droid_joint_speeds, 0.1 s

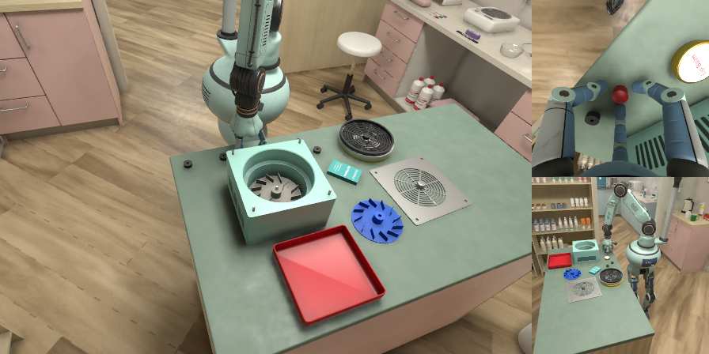R joints 116 37 131 15 14 -56, -171 -327 875, 0 0 -100, 26 -97 0, 40, tips 0 -30 146, 24 14 146, -23 13 146. Torso joints 318. Base. Camera -414 -1019 1560, 29 61 -74, 93 -35 7

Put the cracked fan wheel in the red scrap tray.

[0.00, 0.00, 0.00, 0.00, 0.00, 0.00, 0.73, 0.000, 0.010, -0.002, 0.000, 0.000, 0.000, 0.000, 0.000, 0.000, 0.000, 0.000, 0.000, 0.00]
